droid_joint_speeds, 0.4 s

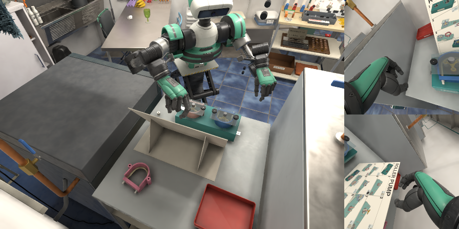R joints 100 59 -55 71 85 -81 -31, 615 -399 317, 24 -16 -96, 79 61 10, 38, tips 15 20 124, 23 73 125, 6 73 125, -10 40 66, -21 39 60. L joints 60 14 -32 109 23 -101 29, 560 54 196, 16 -3 -99, -97 20 -17, 15, tips 15 -25 124, 15 -68 125, 6 -43 75, -10 -40 66, -21 -39 59. Torso joints 233. Base. Camera 1074 -574 834, -64 22 -73, 35 94 -2

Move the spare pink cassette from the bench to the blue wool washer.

[0.32, -0.07, -0.22, -0.56, 0.14, 0.17, -0.72, 0.60, 0.000, 0.000, 0.000, 0.000, 0.000, 0.000, 0.000, 0.000, 0.000, 0.000, 0.000, 0.000, 0.000, 0.000, 0.000, -0.01, 0.00, 0.00, 0.00, 0.00, 0.01, 0.00, 0.84, 0.000, 0.000, 0.000, 0.000, 0.000, 0.000, 0.000, 0.000, 0.000, 0.000, 0.000, 0.000, 0.000, 0.000, 0.000, 0.002, 0.000, 0.000, 0.000]
